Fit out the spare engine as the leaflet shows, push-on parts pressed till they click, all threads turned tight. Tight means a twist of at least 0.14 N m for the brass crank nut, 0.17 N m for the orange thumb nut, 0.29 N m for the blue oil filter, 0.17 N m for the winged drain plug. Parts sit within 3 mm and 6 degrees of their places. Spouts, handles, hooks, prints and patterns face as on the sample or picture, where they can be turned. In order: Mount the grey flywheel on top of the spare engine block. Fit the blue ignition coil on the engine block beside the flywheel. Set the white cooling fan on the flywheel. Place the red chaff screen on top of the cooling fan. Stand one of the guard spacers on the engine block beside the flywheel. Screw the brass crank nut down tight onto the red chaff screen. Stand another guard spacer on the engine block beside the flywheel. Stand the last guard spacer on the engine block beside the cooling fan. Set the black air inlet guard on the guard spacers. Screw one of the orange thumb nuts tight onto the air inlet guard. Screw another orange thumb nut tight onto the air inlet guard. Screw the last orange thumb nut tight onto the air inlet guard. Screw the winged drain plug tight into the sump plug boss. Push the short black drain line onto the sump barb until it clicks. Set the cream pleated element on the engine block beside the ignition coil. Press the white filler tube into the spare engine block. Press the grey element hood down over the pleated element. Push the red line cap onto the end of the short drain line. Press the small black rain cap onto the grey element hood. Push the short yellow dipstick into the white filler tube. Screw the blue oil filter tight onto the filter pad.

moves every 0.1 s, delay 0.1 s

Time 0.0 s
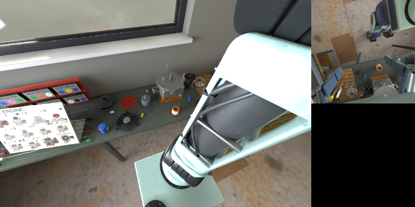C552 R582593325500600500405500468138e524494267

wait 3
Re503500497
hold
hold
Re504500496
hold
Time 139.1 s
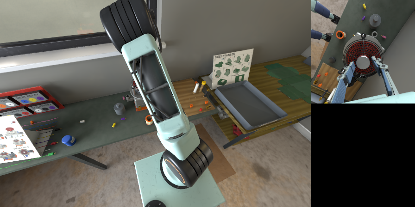C552 R477617398500600499412500547062e486518316

R500485500500499500485
R502472500500496500500
R508465499500494500500
R527479499500490500500
R545500498500487500500
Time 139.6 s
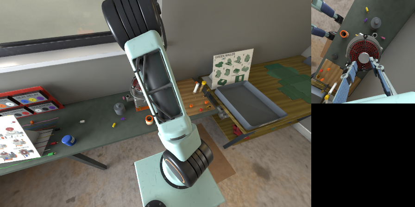C552 R480605398500600500408500540047e489515314

R554512497499486500500
R555515497500486500500
R553516497500487500500
R553516497500487500500
R555516497500486499500
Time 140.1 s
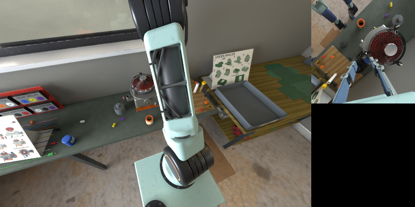C552 R512612396499600499401499513047e503511315

R554515497500486499500e517502509
R553516497500486500500e517504510
R553516498500487500500
R553516497500487499500
R553515497500486499500
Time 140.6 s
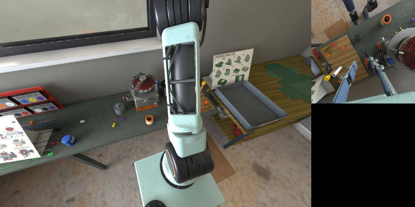C552 R538620395499600499401499490047e511512320

R553516497500486500500
R554516497500487500500
R553516497501487499500
R553515497501487499500
R553515497500486500500
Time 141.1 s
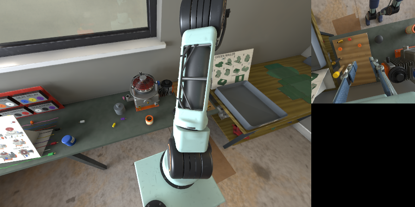C552 R567629393500600499407500464047e526517326

R554516497500486500500
R553516497500487499500
R552517497501487499500
R547524498501486499500
R540533498501487499500
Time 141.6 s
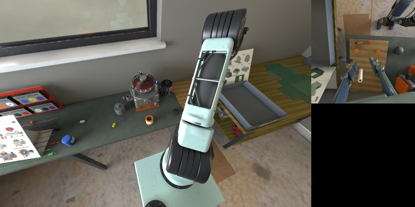C552 R596638392500600499419499442047e545527332

R524543499500489500500e520527512
R510549499500491500500
R502545500501494499500
R499535501501497499500
R499522500
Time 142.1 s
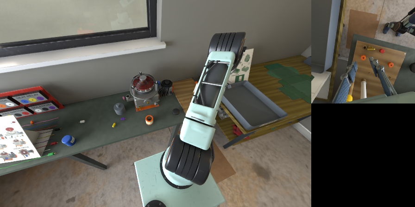C552 R605661391500600499430499429047e556541337

R500514500
R500506500
hold
hold
R500504500
R500509500
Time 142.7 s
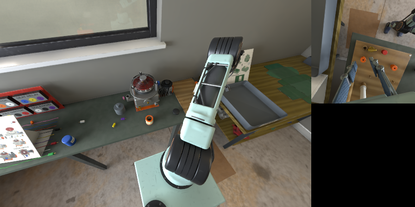C552 R605666391500600500430500429047e557545339

R500514500
R500516501501501500500
R499514500
R499509500
hold
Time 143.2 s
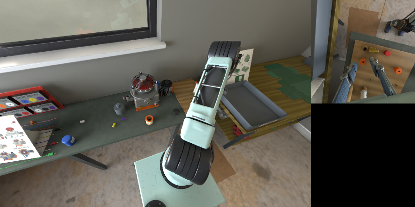C552 R605673391500600500429500429047e558548340

hold
hold
R500500500500500500460
R500500500500500500460
R500500500500500500460
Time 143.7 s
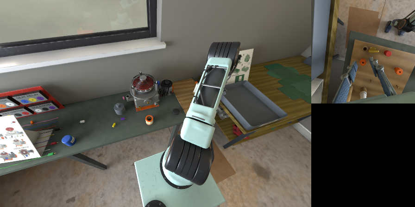C552 R605674391500600500429500429042e558549341

R500500500500500500464
hold
hold
hold
hold
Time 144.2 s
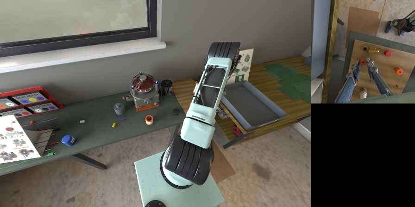C552 R605674391500600500429500429022e558549341

R500494500
R498486500500498500500
R490479500500494500500
R481476500499489500500
R474477500499484500500
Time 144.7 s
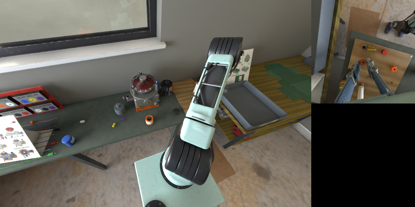C552 R602668391500600501434501425022e557545339

R470479500499481501500
R469481500499481501500
R469481500499481500500e482480493
R468481500500481500500e481481493
R468481501500481500500
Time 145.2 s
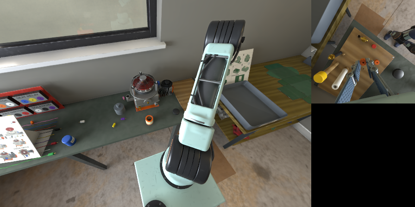C552 R584655391500600500467500406022e546530334

R468481501499481501500
R468481501499481501500
R470482500499481500500
R468481500500481500500
R469481500499481500500
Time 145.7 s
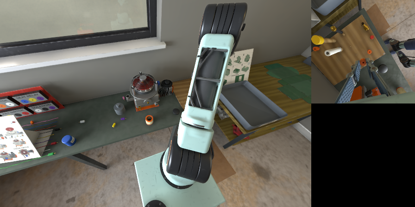C552 R568646392501600500500500400022e540523330

R468481501499481500500
R469482501500481501500
R468481501500481501500
R469481500499481500500
R469481501499481500500
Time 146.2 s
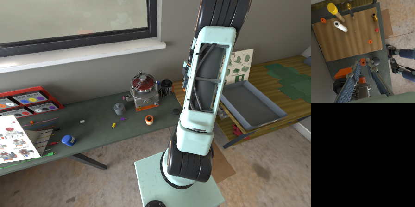C552 R551635392500600499535499406022e534515323

R469482501500481501500
R469482500500481501500
R469481500500481500500
R468481501499481500500
R468481501499481500500
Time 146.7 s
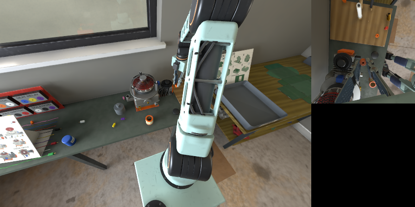C552 R534625392501600500567499426022e529511318

R469482501500481500500
R468481500500481501500
R469481500500481501500
R469481501500481500500
R468481501499481500500
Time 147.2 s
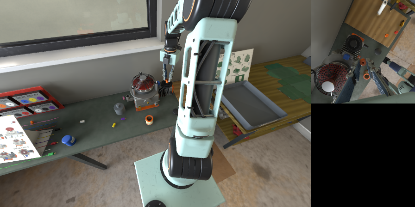C552 R517615392501600500589499454022e525508314

R469482500499482500500
R472485501500483500500
R476493500500485501500
R482503500500489501500
R491509500500494500500
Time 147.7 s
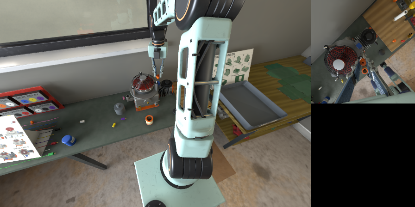C552 R502608393501600499599499484022e521507313

R497510500
R500506500
R500502501
R500500500
R500501500
hold
